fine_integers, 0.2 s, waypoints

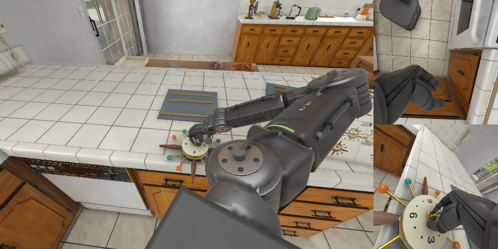R 271 -493 68, 0 0 -100, 99 -15 0, 12, tips 13 22 105, 13 56 105, 6 37 59, -8 33 53, -18 34 48. L 382 714 171, 28 85 -44, 16 41 90, 21, tips 10 -18 104, 17 -47 105, 0 -56 107, -8 -34 51, -18 -31 46. Base. Head -62 43. Camera 90 -73 604, 35 -64 -68, -88 -47 0
27141,-49344,6804,-23798,-20464,-6,1167,1256,2244,10475,1267,5601,10545,564,3742,5910,-806,3337,5317,-1779,3352,4842,38156,71423,17051,4353,25010,15669,2073,960,-1820,10420,1730,-4742,10502,2,-5564,10721,-816,-3356,5131,-1759,-3139,4618,0,0,0,-10779,7499

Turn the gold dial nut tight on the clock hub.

27132,-49326,6815,-23777,-20475,-5,1520,856,1944,10375,1567,5901,10445,561,3737,5868,-811,3342,5243,-1748,3354,4807,38158,71425,17048,4353,25019,15660,2101,1037,-1841,10404,1728,-4747,10501,-4,-5579,10726,-830,-3375,5166,-1675,-3221,4602,4,12,3,-10772,7499
